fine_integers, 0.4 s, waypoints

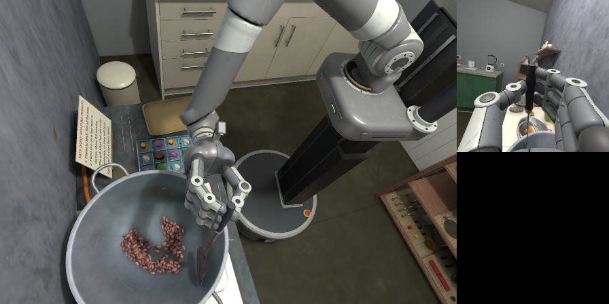R 529 380 484, -8 97 23, 99 5 15, 9, tips 0 -22 175, 30 12 178, 0 11 178, -30 10 177. Base. Camera 615 505 950, -21 -47 -86, -98 11 18
52939,38039,48379,-9158,-11595,-13636,941,0,-2168,17513,3034,1165,17769,0,1103,17774,-3034,1042,17727,0,0,0

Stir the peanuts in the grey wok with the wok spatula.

56218,37776,43578,-8885,-13040,-14503,0,0,703,16149,3034,-411,17105,0,-591,16981,-3034,-448,17111,-3,0,0
